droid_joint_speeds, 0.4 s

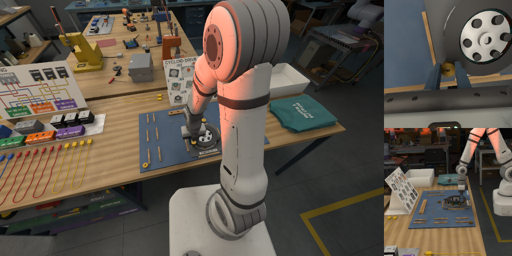R joints -15 19 138 -3 23 13, 400 88 74, 2 -2 -100, 9 -100 2, 25. Torso joints 544. Base. Head -6 52. Camera -1 142 708, 61 -7 -79, -11 -99 0

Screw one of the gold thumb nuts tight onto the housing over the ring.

[-0.01, 0.01, -0.03, -0.01, 0.06, 2.06, 1.00, 0.000, 0.000, 0.000, 0.000, 0.00, 0.00]
